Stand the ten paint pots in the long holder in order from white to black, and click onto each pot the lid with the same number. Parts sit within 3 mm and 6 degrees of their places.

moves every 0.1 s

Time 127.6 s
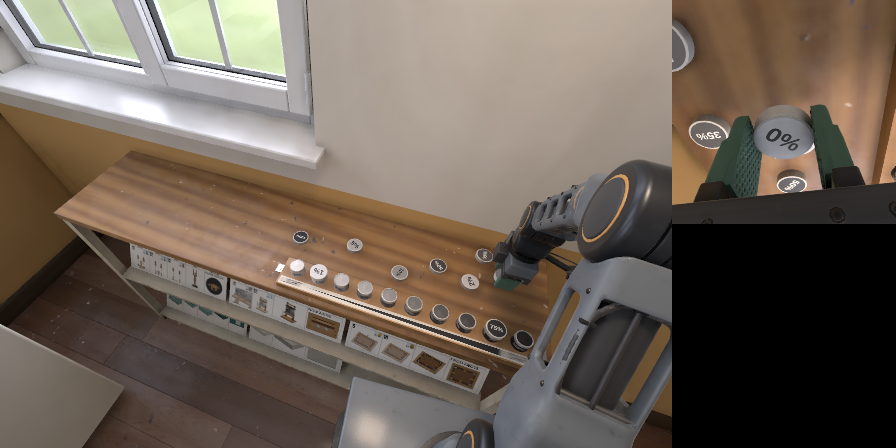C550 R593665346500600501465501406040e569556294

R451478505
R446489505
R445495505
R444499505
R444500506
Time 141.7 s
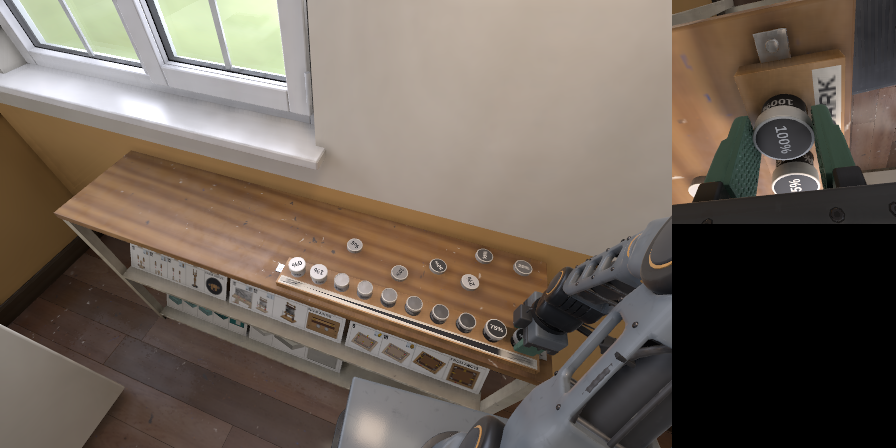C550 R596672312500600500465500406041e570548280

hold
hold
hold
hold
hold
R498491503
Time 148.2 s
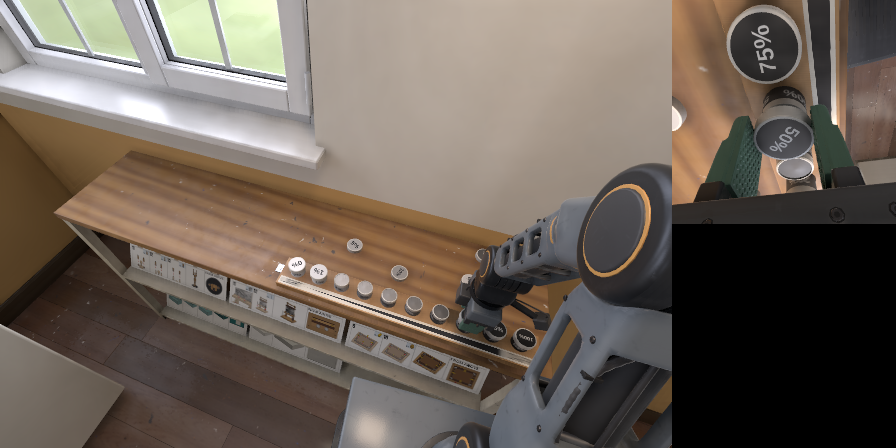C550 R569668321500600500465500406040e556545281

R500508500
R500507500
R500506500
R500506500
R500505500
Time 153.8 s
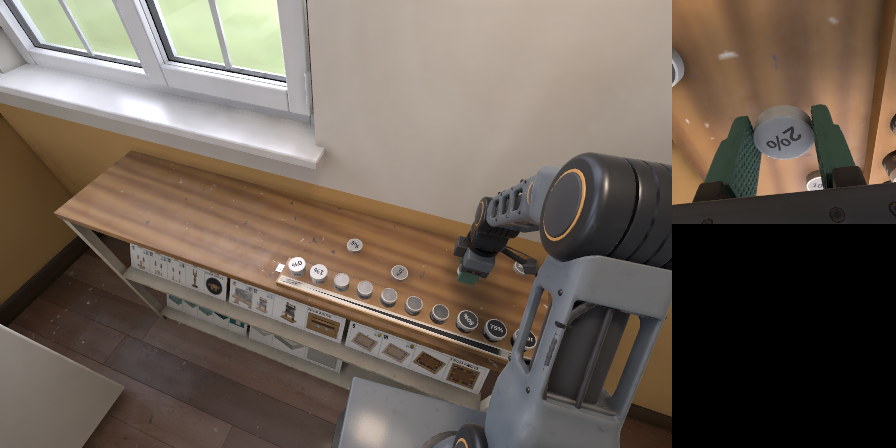C550 R573666350501600500465501406041e559554296

R452478499
R447488498
R446494498
R445498498
R445500498
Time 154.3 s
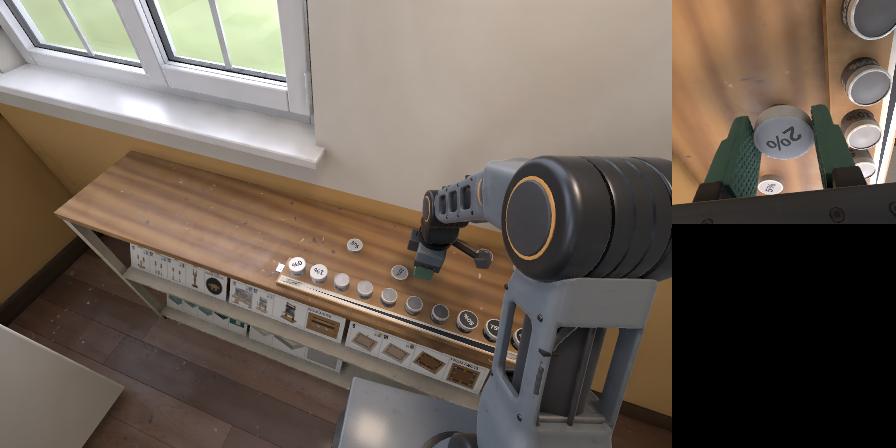C550 R545661349501600500465500406041e547549291

R444500498
R444500498
R444500499
R445500499
R445501499
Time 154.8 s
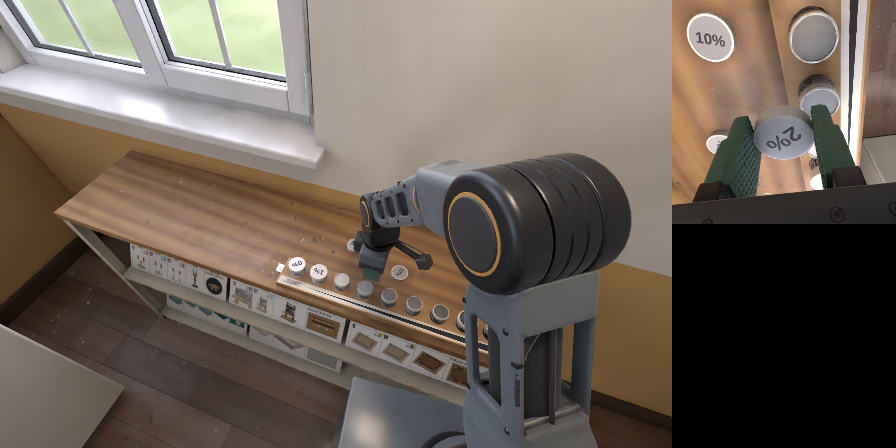C550 R517661348501600500465500406041e535550291

R446503498
R455505498
R467506499
R482504500
R494502500
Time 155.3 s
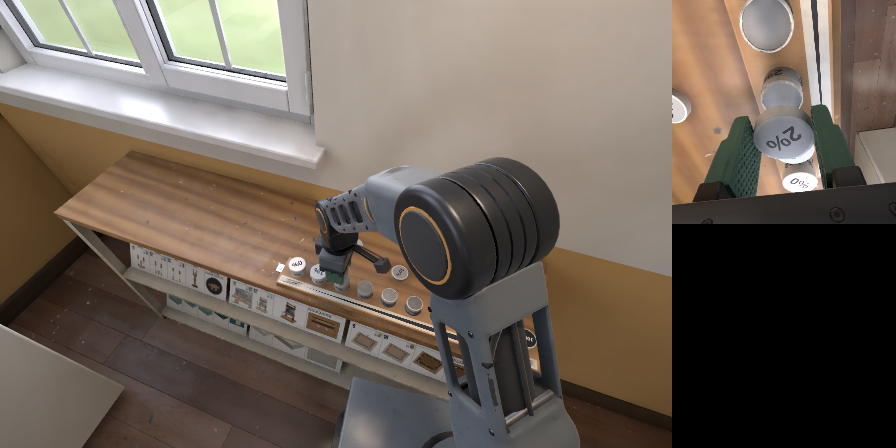C550 R499662347500600500465500406041e526554292

hold
hold
R504506500
R507512499
R505515498
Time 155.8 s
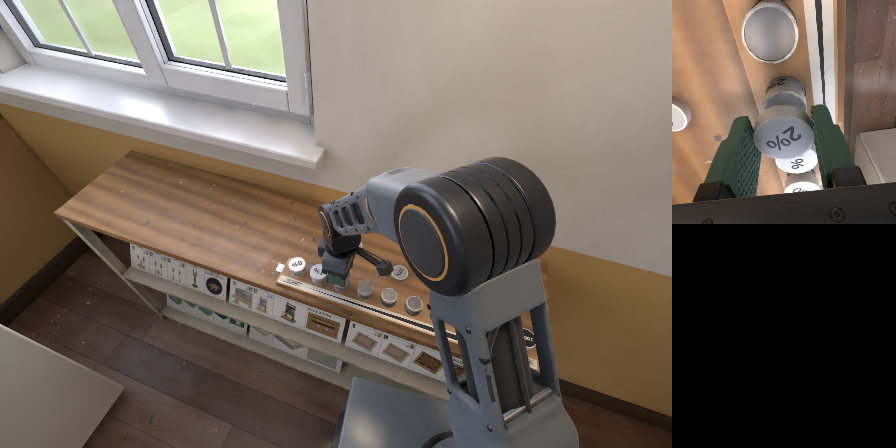C550 R501666347500600500466500406041e526554293

R502514499
R500511500
R500508500
R500506500
R500506500
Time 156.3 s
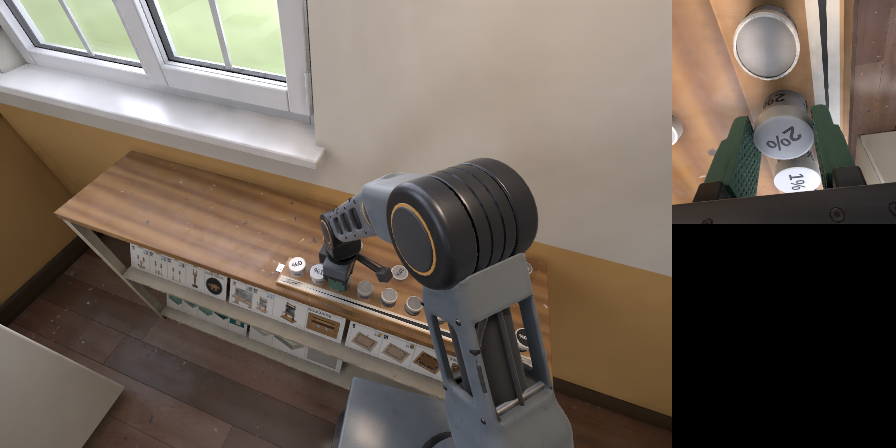C550 R501671347500600500466500406041e525557296

R500506500
R500506500
hold
hold
R500500501
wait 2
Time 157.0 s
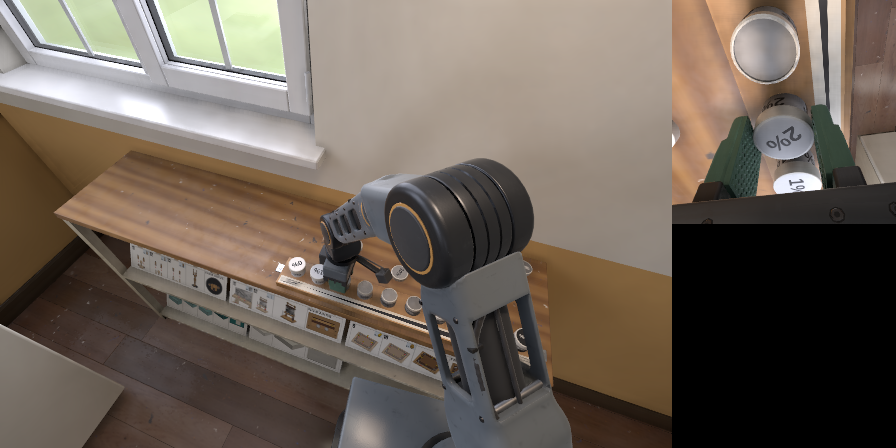C550 R501671347500600500465500406041e524557297

hold
R500500500
hold
hold
hold
R500500500500500500517
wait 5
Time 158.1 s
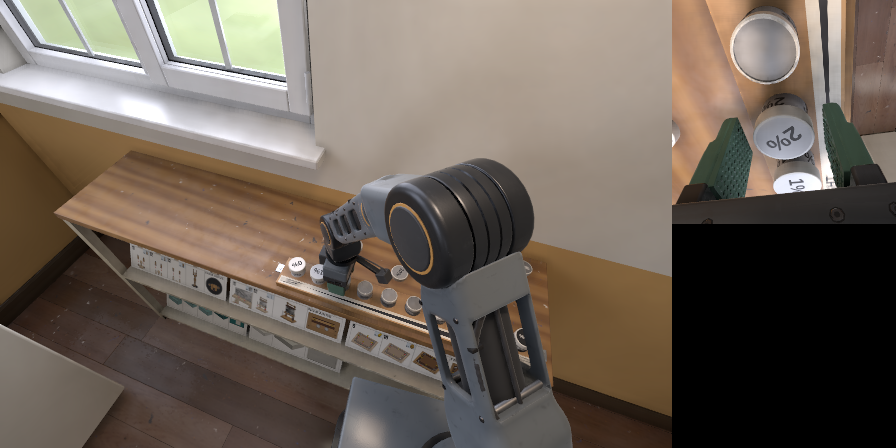C550 R501671347500600500465500406059e524557297

hold
hold
R501491502
R502483506
R506483520
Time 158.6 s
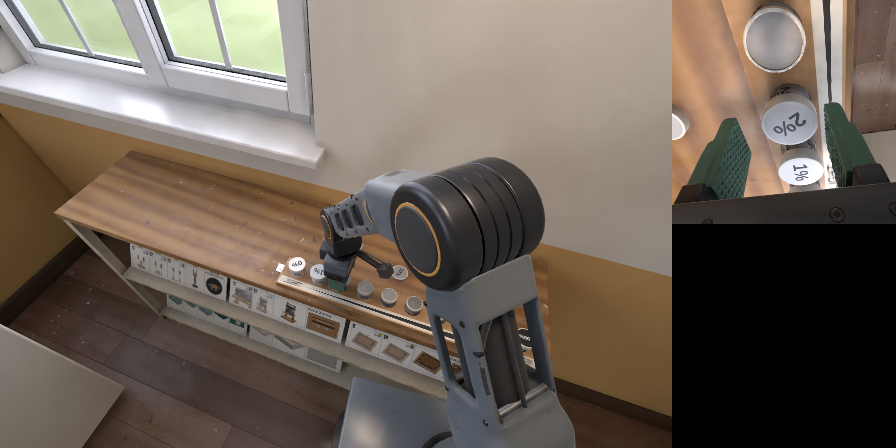C550 R501667349500600500466500406058e525556296

R510490534
R512500542500500500500
R512506543
R512511542
R512513541
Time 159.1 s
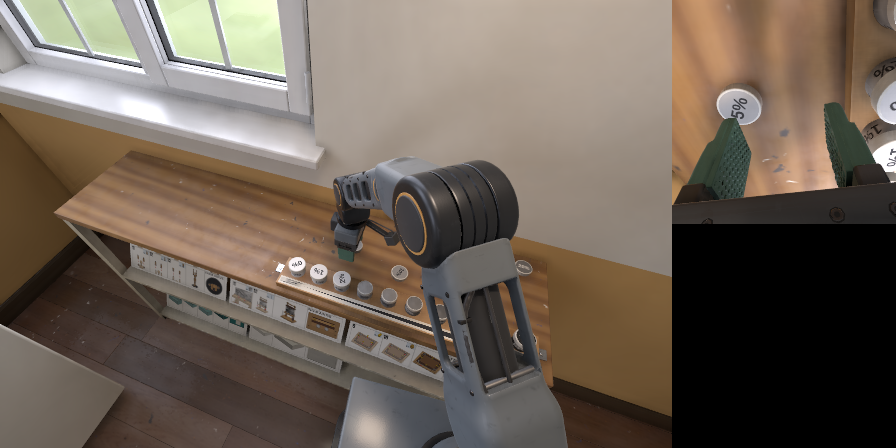C550 R508669370500600499466500406058e528564306

R510513533
R507512524
R504508512
hold
hold
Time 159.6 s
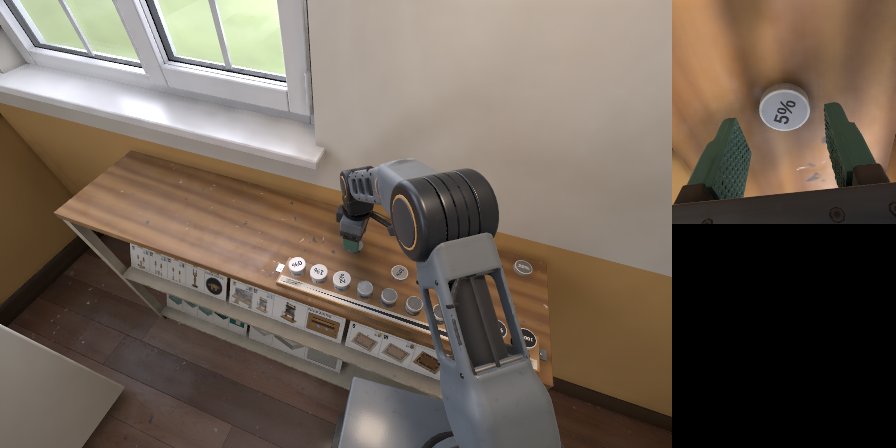C550 R510673378500600500466500406058e529573313

hold
hold
R500507500
R500514500
R500517500
R500514500
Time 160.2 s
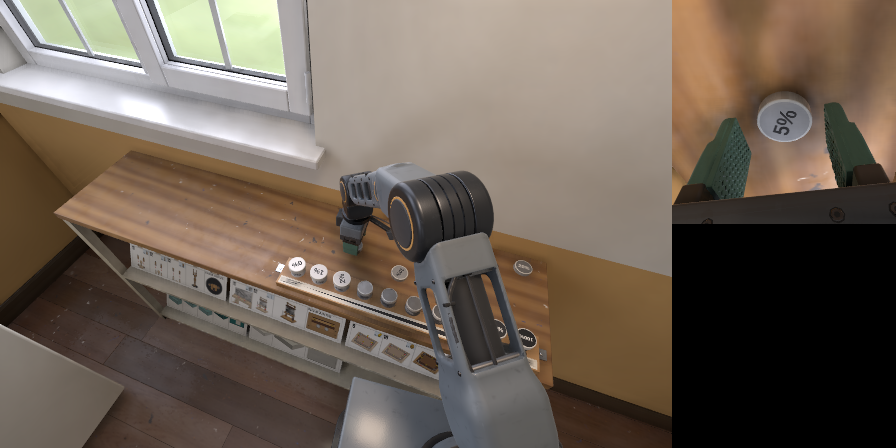C550 R510677378500600500466500406058e528575314

R501510500
R500507500
R500504500
R500502500
hold
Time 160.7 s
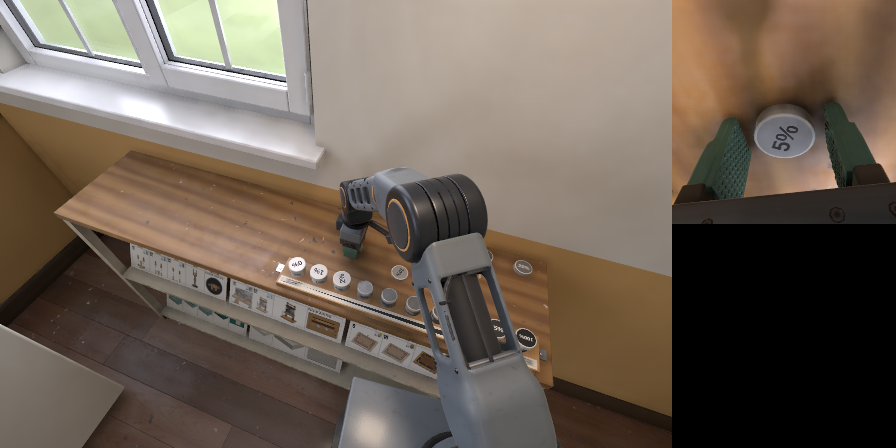C550 R510681378500600500466500406058e528577315

hold
R500500500500500500472
hold
hold
hold
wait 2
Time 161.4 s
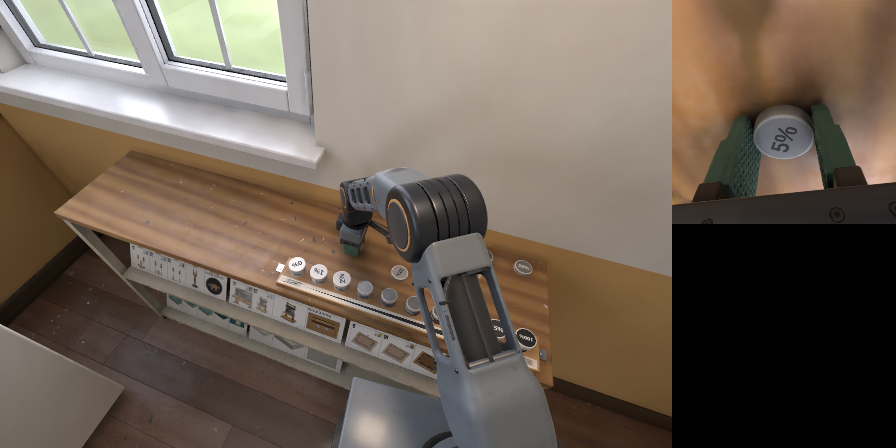C550 R510681378500600500466500406042e528577315

hold
hold
R500497499
R500486499
R500472497
R501460487
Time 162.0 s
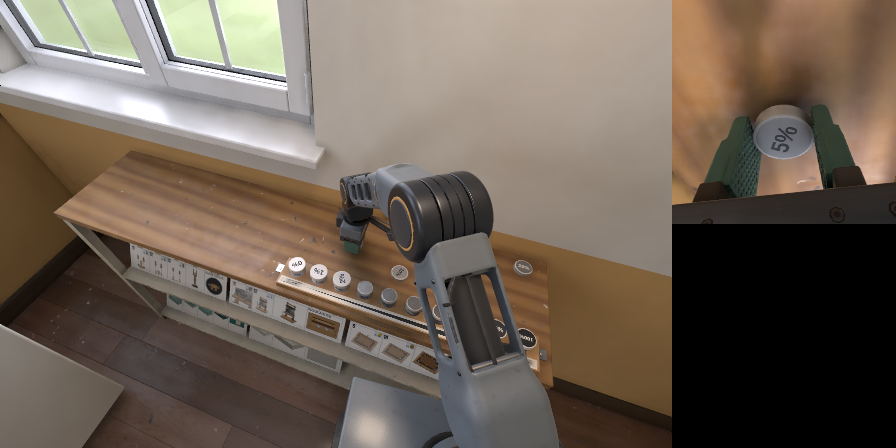C550 R510675378500600500466500406041e528574313

R502456475
R503466461
R503480451
R504492444
R504498444
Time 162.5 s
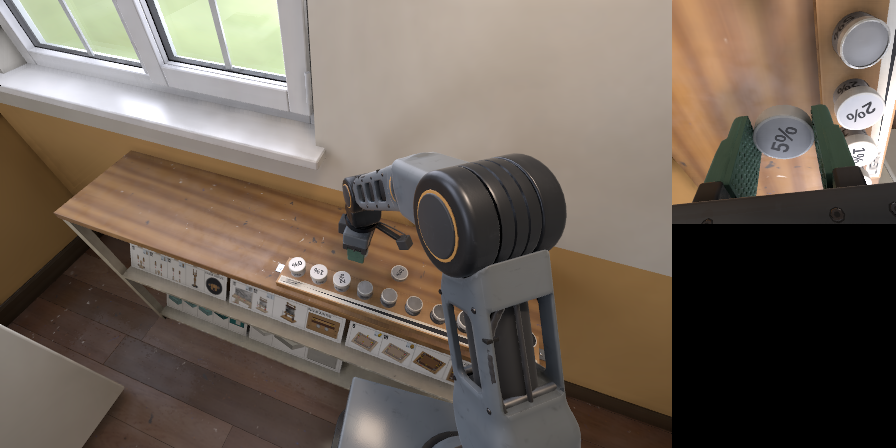C550 R512661357500600501465501406041e531555296

R503504453
R502506465
R502505482
R501502494
hold
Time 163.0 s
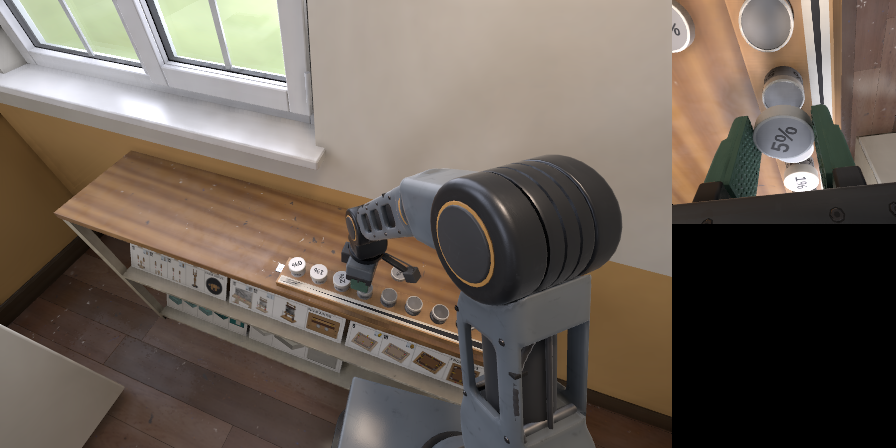C550 R513663342500600500465500406041e532550289

hold
R503506498
R506512497
R505514497
R502513499
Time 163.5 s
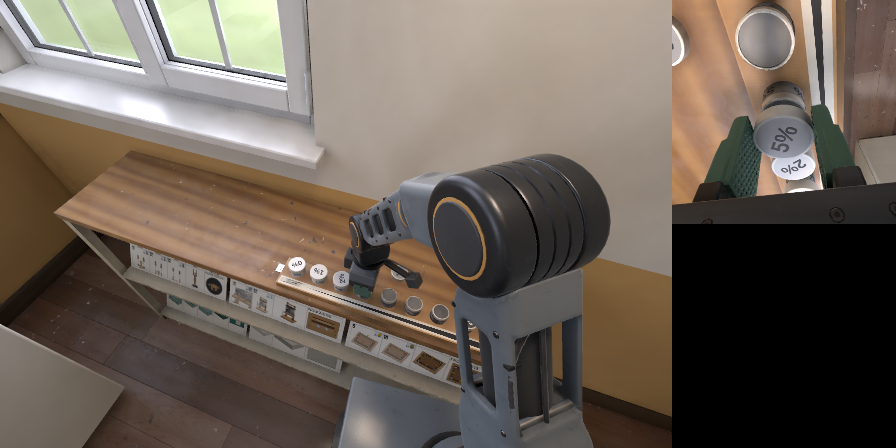C550 R514667341500600500466500406041e532551291

R501510500
R500508500
R500507500
R500506500
R500506500
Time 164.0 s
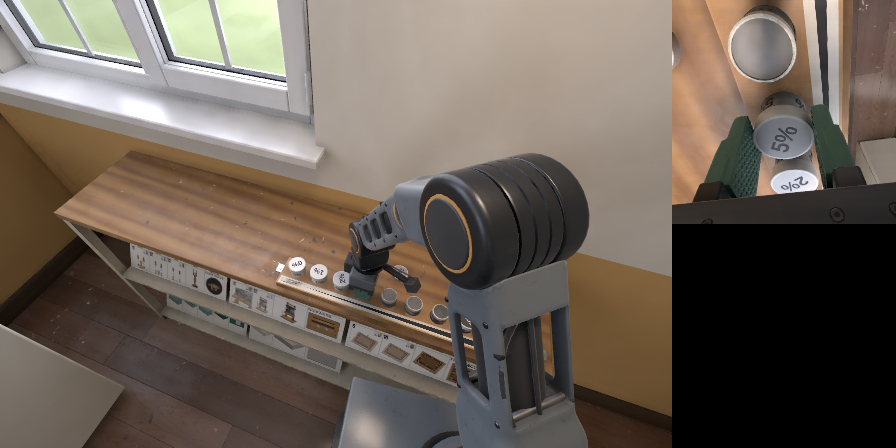C550 R515671341500600500466500406041e531553293

R500505500
R500504500
hold
hold
R500500500
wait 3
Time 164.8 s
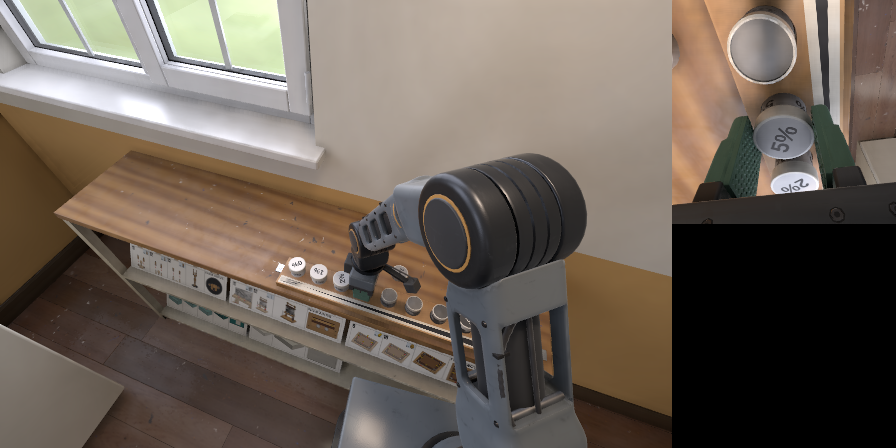C550 R514671341500600500465500406041e531553294

R500500500500500500517
hold
hold
hold
hold
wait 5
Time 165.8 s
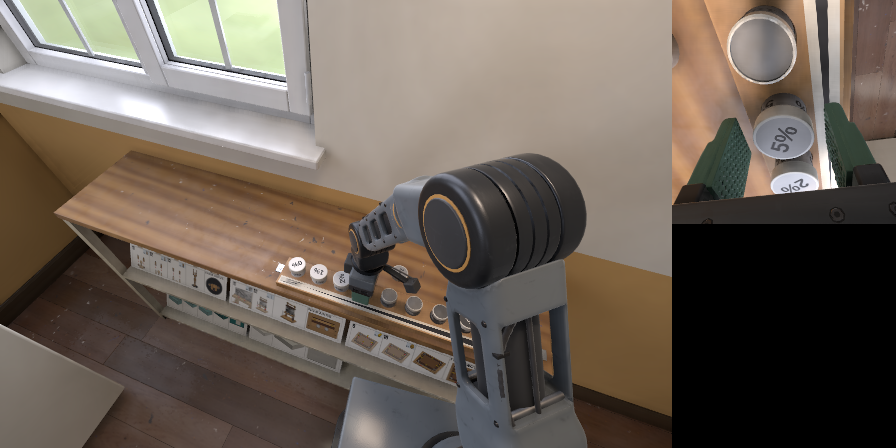C550 R514671341500600500466500406058e531553294

R504490502
R510482506
R524486515
R538497524
R545503530
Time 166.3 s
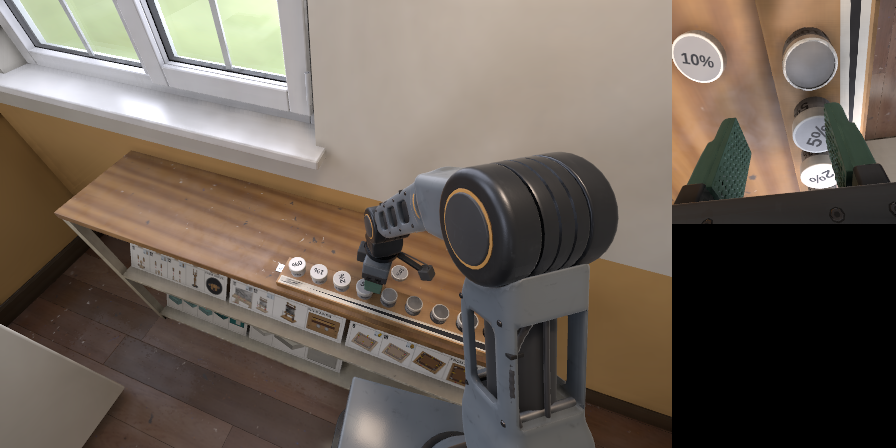C550 R524667347500600500466500406058e536552294

R544505528
R532512520
R519519512
R507514505
R502505502
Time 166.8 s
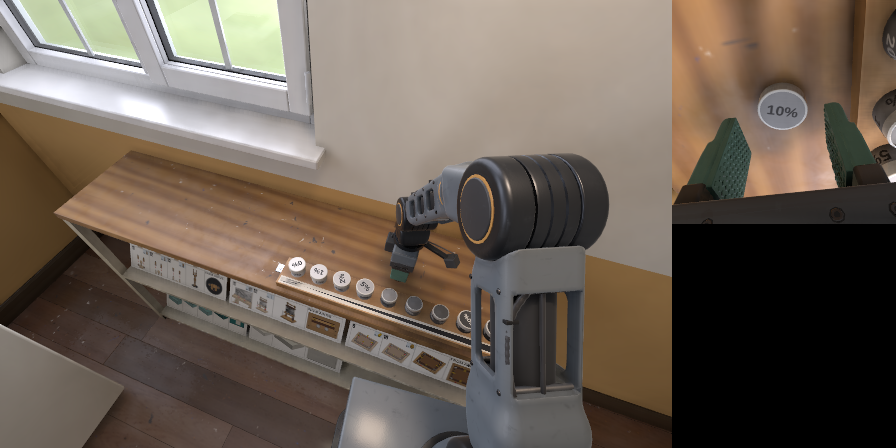C551 R538673356500600500466500406058e542558302

hold
hold
R500508500
R500514500
R500517500
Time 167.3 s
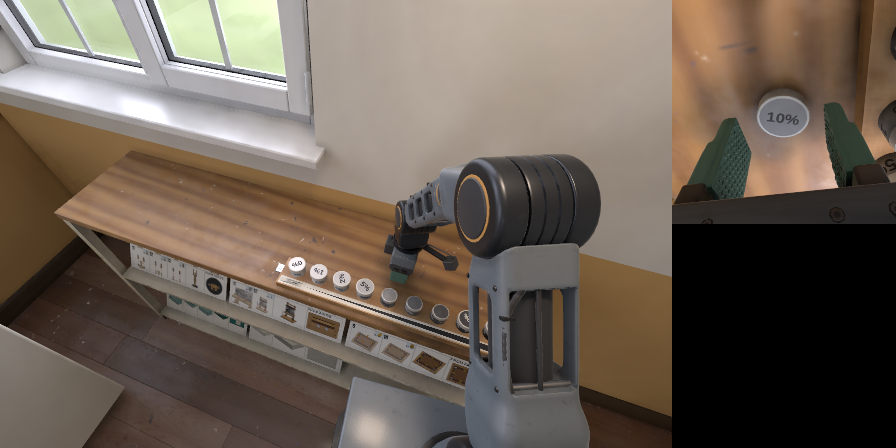C550 R538676357500600500466500406058e542560304

R500514500
R500510500
R500508501
hold
hold
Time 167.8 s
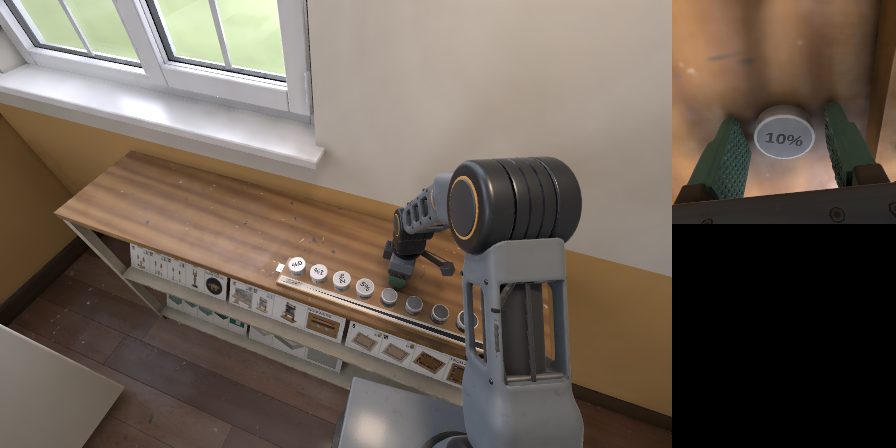C550 R538681357500600500466500406058e542563307

hold
R500500499500500500472
hold
R500500500
hold
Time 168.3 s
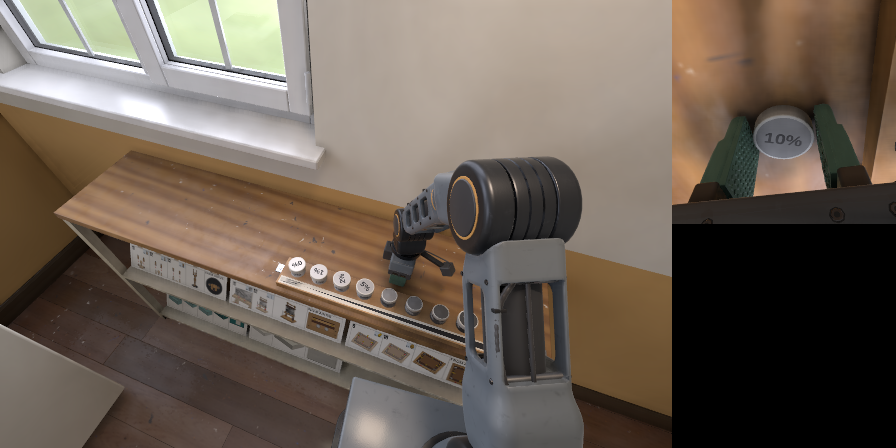C550 R538681357500600500466500406042e542563307

hold
hold
R500492500
R500479499
R497465495
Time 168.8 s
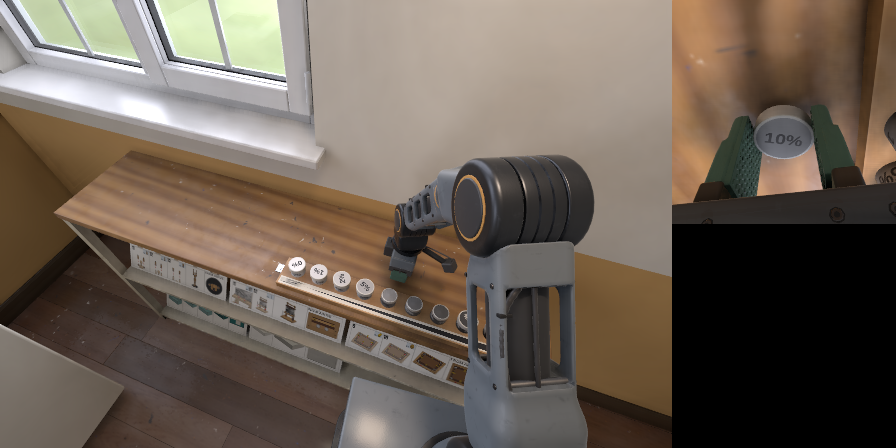C550 R538675356500600500465500406041e542560304

R493455488
R486459476
R478474463
R476491459
R479501466
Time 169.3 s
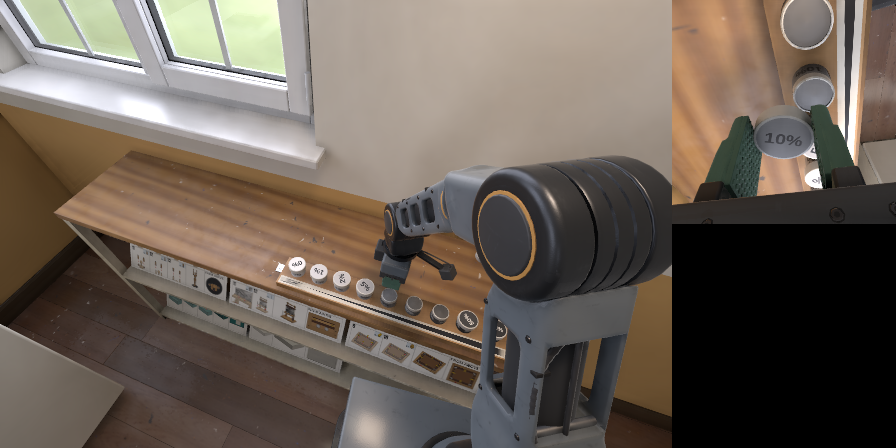C550 R529661341500600501465501406041e539548288

R487505477
R494504490
hold
R500500500
hold
R502503499
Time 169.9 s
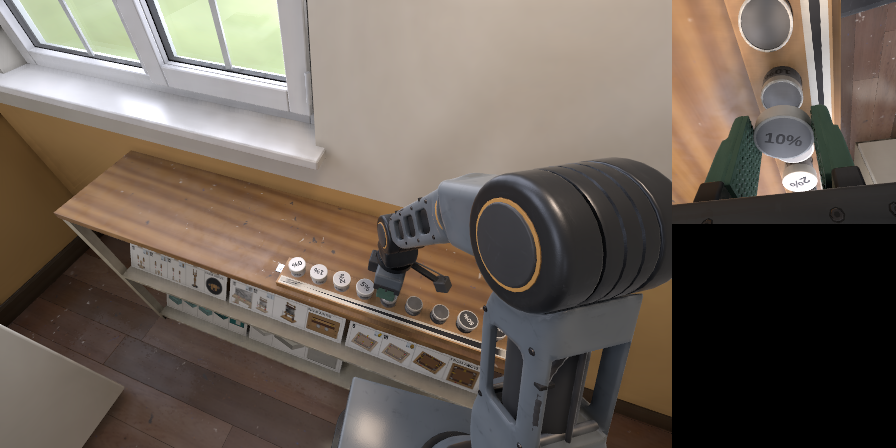C550 R526662337500600500465500406041e538547285

R505509498
R506514498
R504514499
R501512500
R500509500
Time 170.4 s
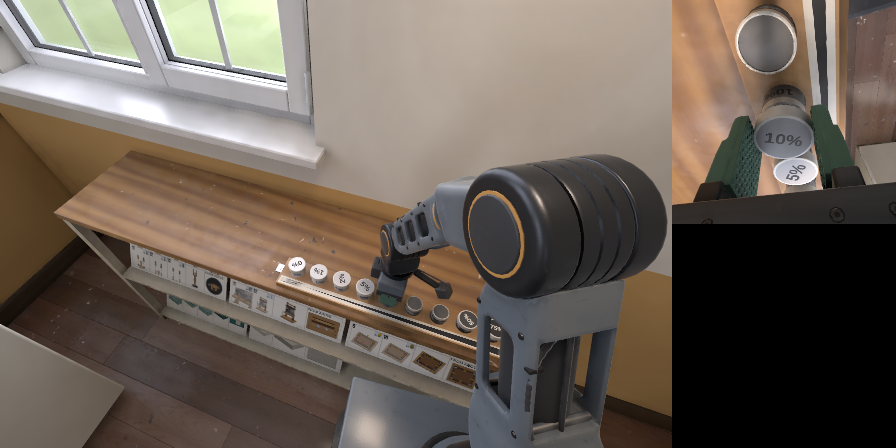C550 R528668337500600500466500406041e538549289

R500508500
R500507500
R500506500
R500505500
R500505500
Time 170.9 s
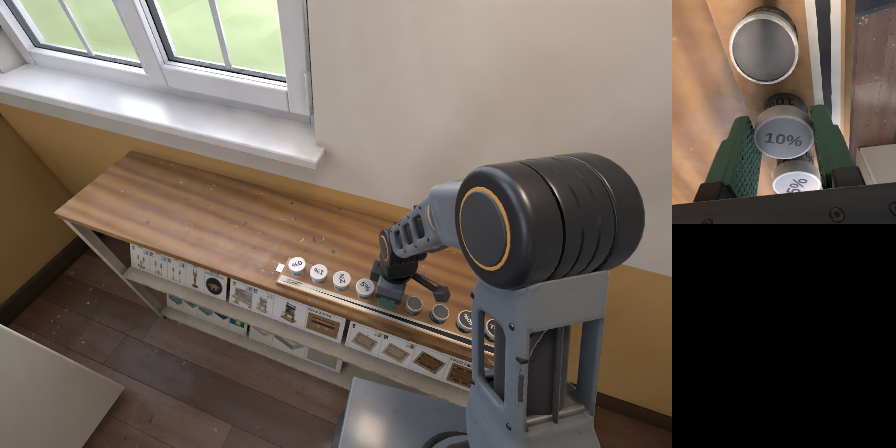C550 R528671337500600500466500406041e537550292

hold
hold
R500500501
hold
hold
hold
R500500500
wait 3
R500500500500500500517
hold
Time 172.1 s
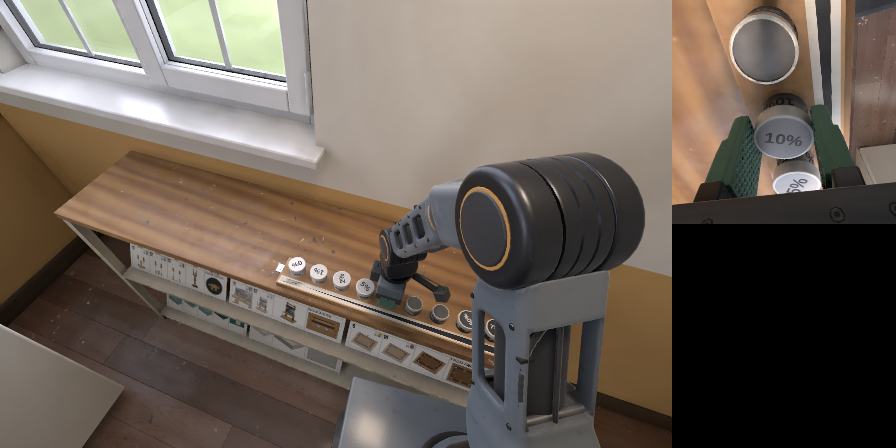C550 R528671337500600500465500406041e537550291

hold
hold
hold
hold
hold
hold
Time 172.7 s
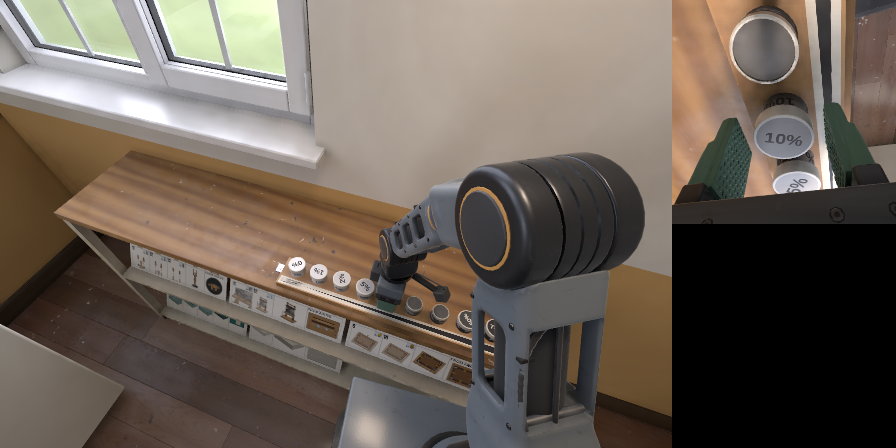C550 R528671337500600500466500406058e537550291

R502493501500503500500
R505485502500507501500
R514483506501513501500
R523487510501517501500
R528493513501519501500
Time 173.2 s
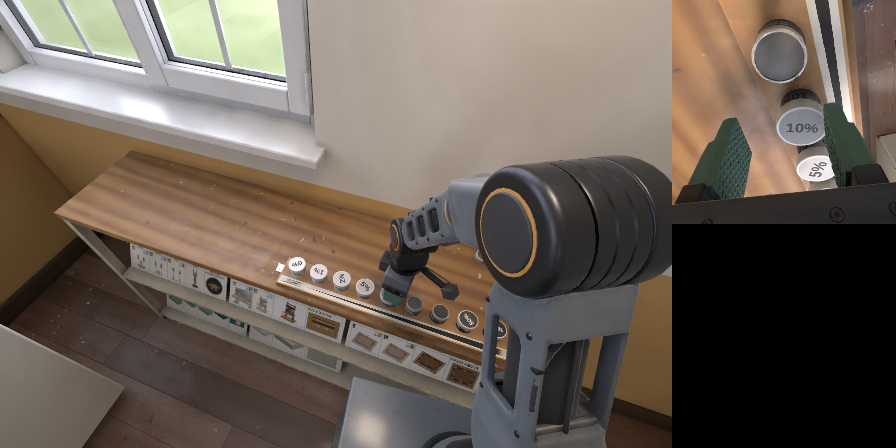C550 R534666339499600501450500413058e541548288

R530496514501520501500
R530499514501520501500
R530501514501519501500
R530502514501519501500
R529503514501520501500
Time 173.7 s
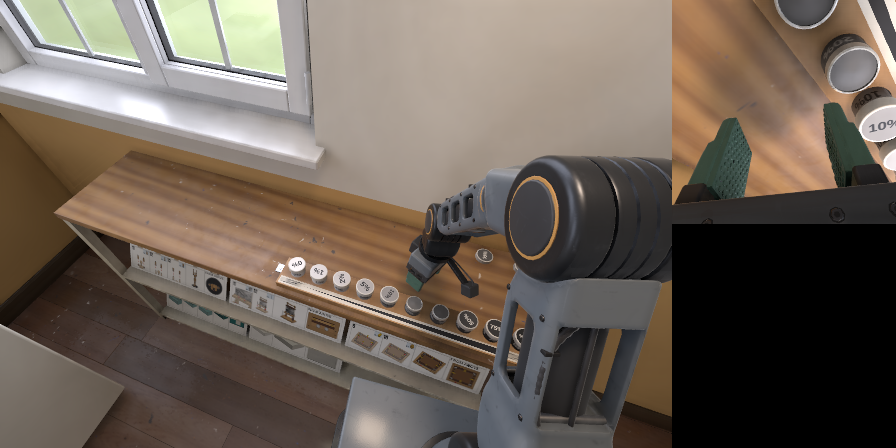C550 R549665346497600503423500436058e548550291

R530503514501520501500
R530504514501519501500
R530503514502519500500
R530503513502520500500
R530503514502520500500
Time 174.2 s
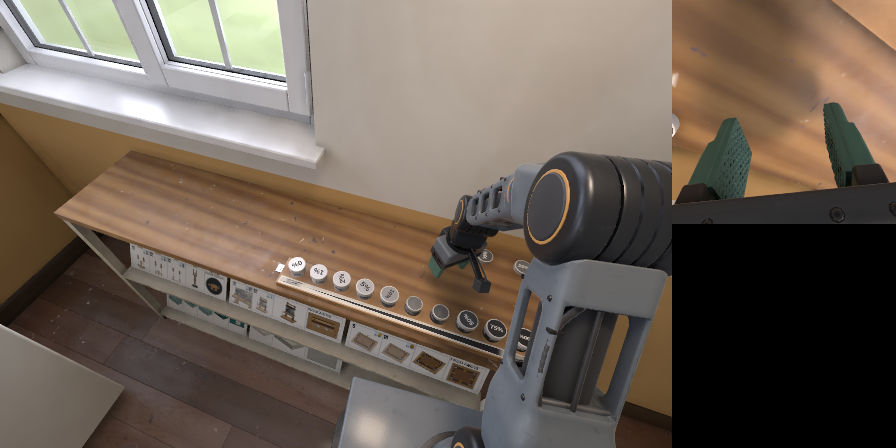C550 R565667354498600507405500467058e555553295

R530504514501520500500
R530504514501519500500
R531504514502519500500
R531504514502520500500
R530504514502520499500
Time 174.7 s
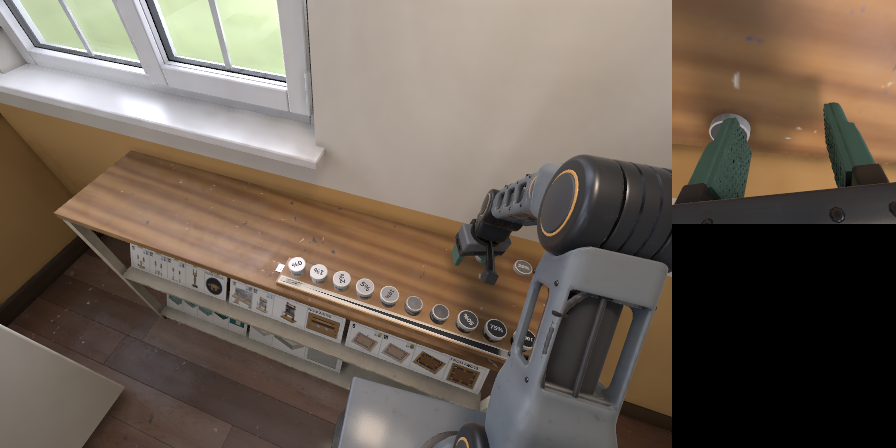C550 R581669361500600509400499503058e563559300

R530505513502519499500
R529506513502518499500
R524506511501516500500
R517506508501512500500
R509504504501507499500
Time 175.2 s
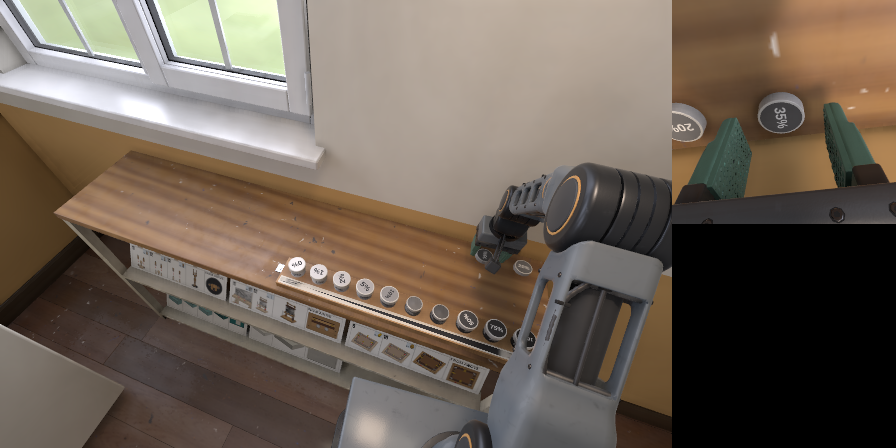C550 R594672367503599511405499532058e569565304

hold
hold
hold
hold
R500507501
R500515501
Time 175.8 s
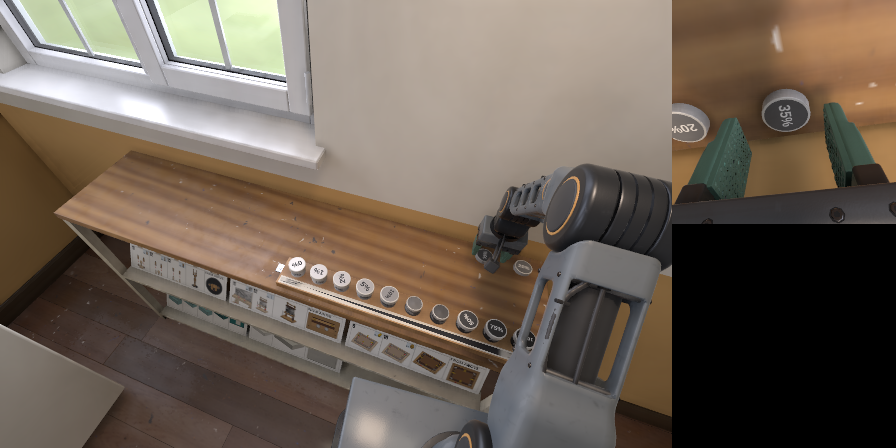C550 R595673368505599512406500535058e569566305

R500517502
R500514502
R500510501
R500508500
R501504501
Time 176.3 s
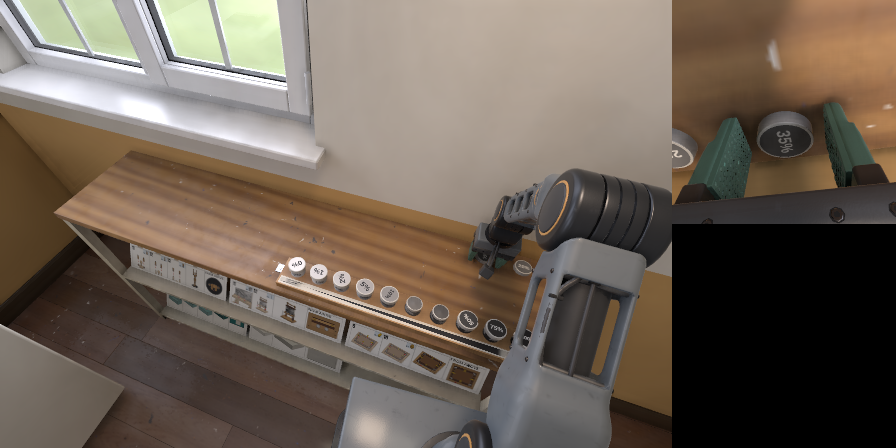C550 R595680368505599511406500535058e570570308

hold
hold
hold
R500500500500500501472
hold
hold
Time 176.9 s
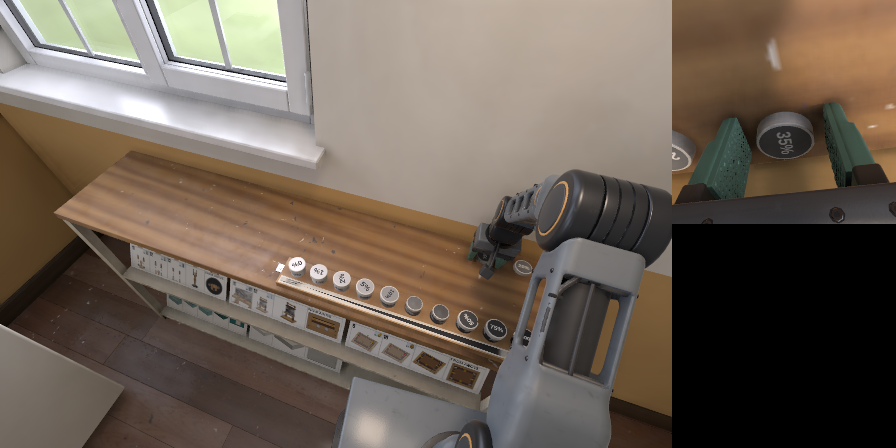C550 R595680369504599512406499535058e570570308

hold
hold
hold
hold
hold
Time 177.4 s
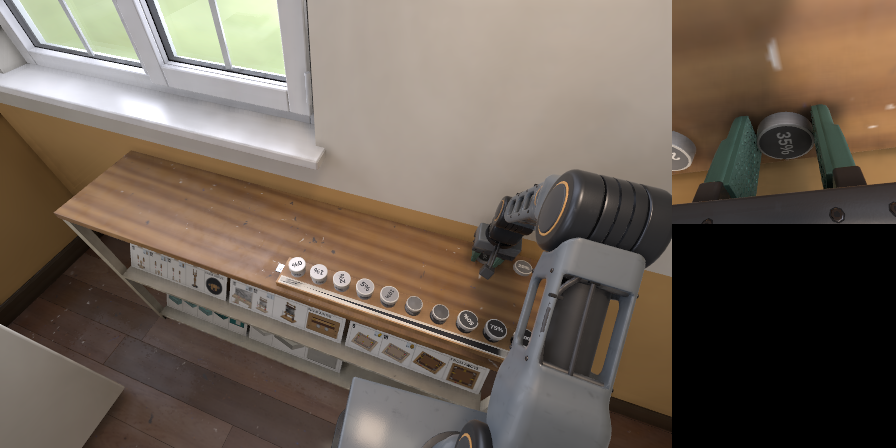C550 R595680368504599512406499535041e571570308

R500495499500498500500
R499486499500495500500
R498477498500490500500
R495472495500485500500
R492472491500482500500
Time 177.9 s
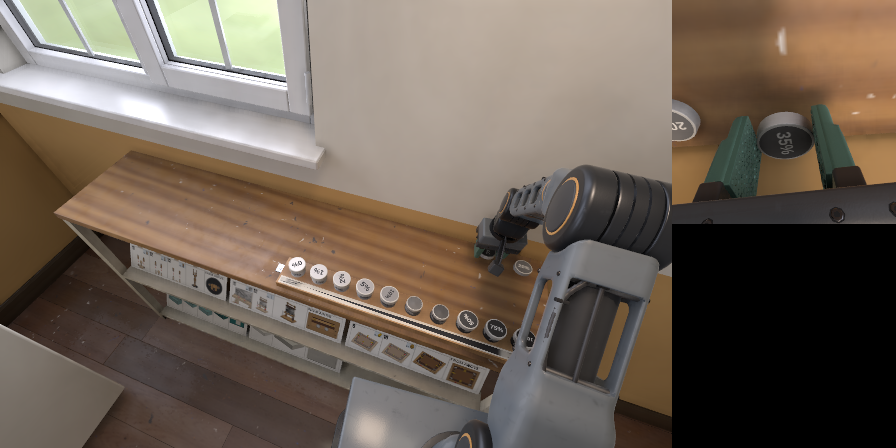C550 R594672367502599512402500521041e569565304

R488475486500481500500
R484479483499481500500
R482483481499481500500
R481488479500481500500
R479492477500481500500
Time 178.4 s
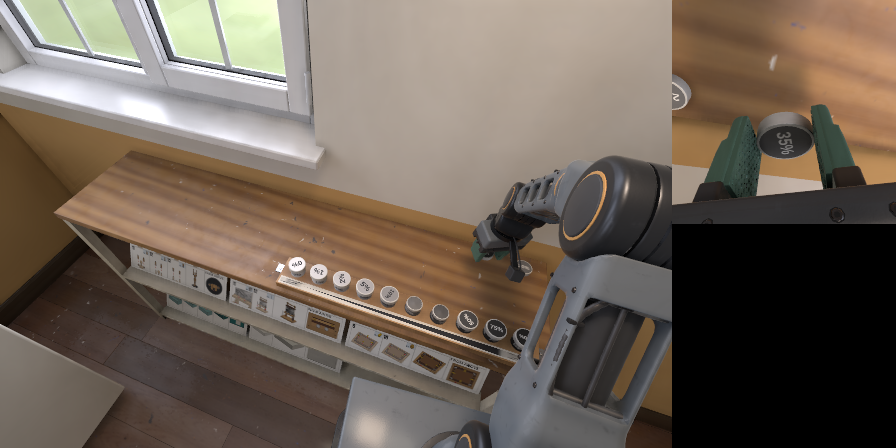C550 R586662358498599512401500487041e564555294

R479495476500481500500
R479497476500481500500
R479499477499481501500
R478499477499481500500
R478499476500481500500
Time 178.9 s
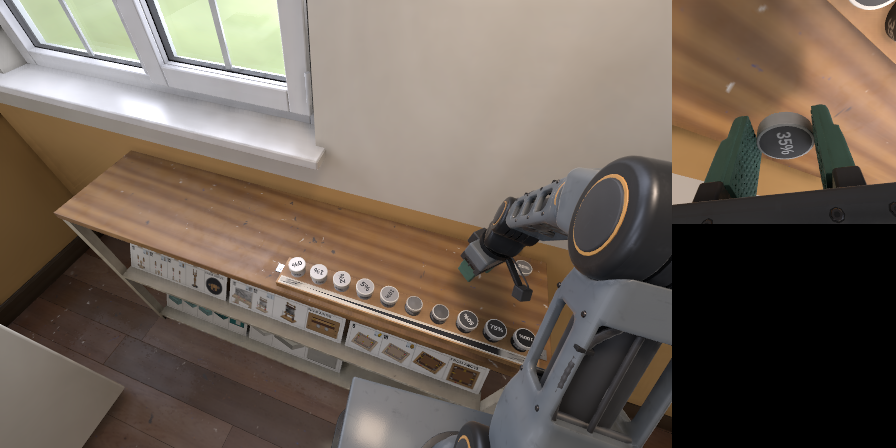C550 R575660346494599511411500454041e559548286

R479500475500481500500
R479500476500481501500
R479500476499481501500
R479501476500481500500
R479502476500481500500
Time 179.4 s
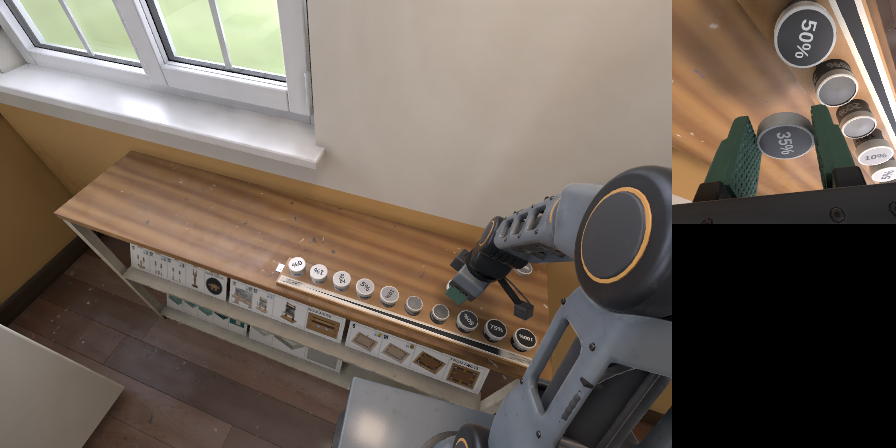C550 R563660333491599509433500426041e554544279

R481503479500483500500
R485504483499486500500
R491504489499491500500
R496502495500496500500
hold
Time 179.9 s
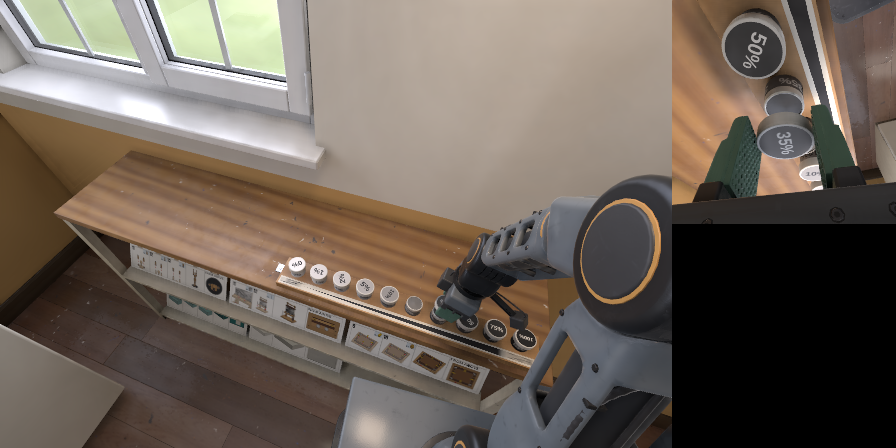C550 R557662326490599506450500414041e552542276

hold
hold
R500506501
R500512501
R500514501
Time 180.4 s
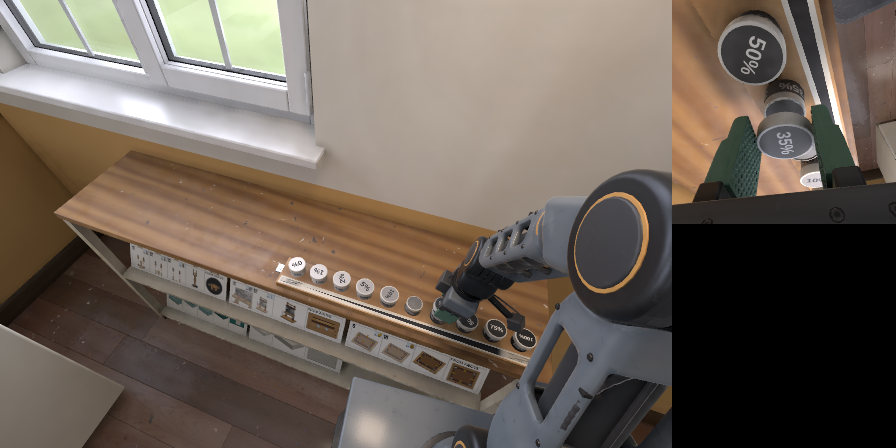C550 R557665326490599506450500414041e552543278

R500513500
R500510500
R500508500
R500507500
R500506500
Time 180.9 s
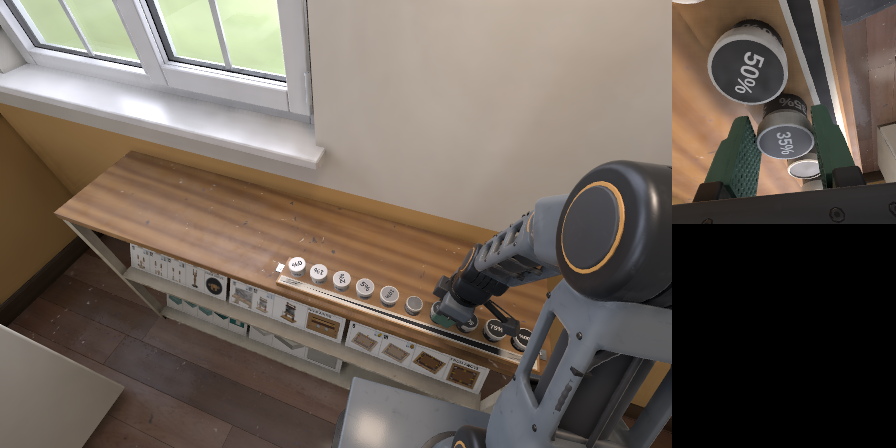C550 R557670326490599506449500414041e553546283

R500506500
R500505500
R500504500
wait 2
R500500500
hold
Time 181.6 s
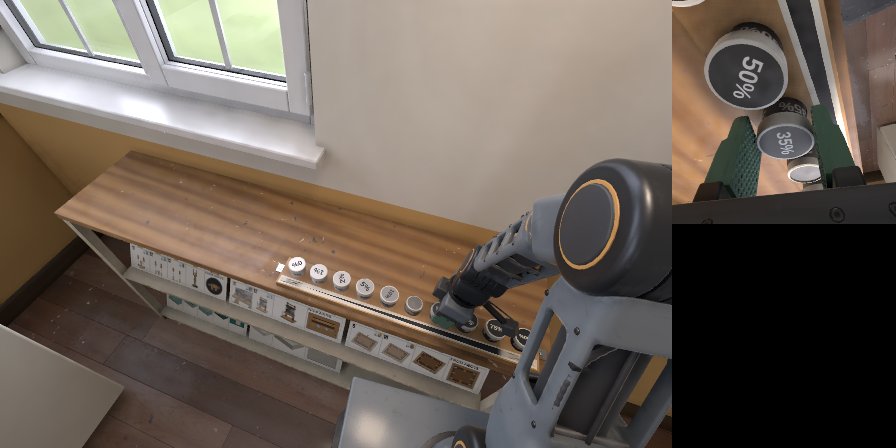C550 R557671326489599506450500414041e554546284

hold
hold
R500500500500500500517
hold
hold
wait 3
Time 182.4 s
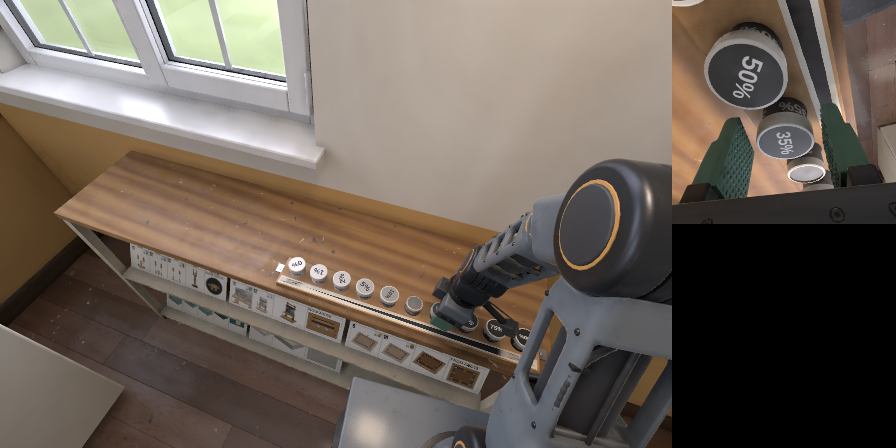C550 R557671326490599506449500414058e554546284

hold
hold
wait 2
R503492502500503500500
R507484504500506500500
R516483509500512500500
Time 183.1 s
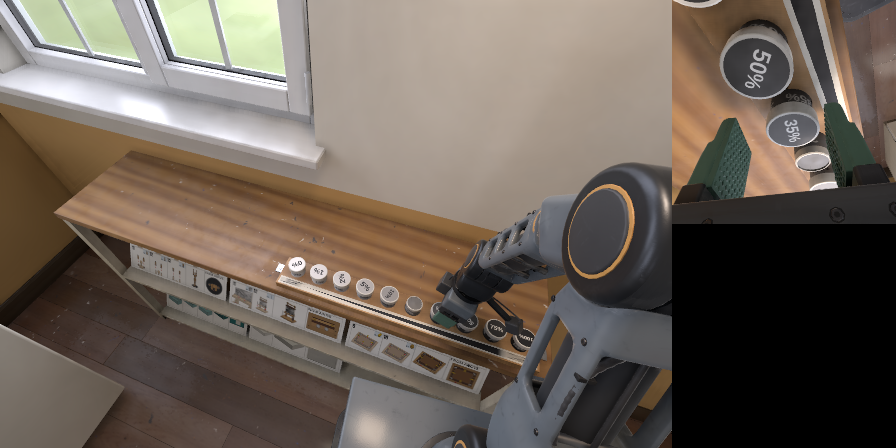C550 R559667327490599507444500417058e554545282

R526488514500516500500
R532494517500518500500
R534498517500519500500
R534501518500519500500
R534503518500519500500
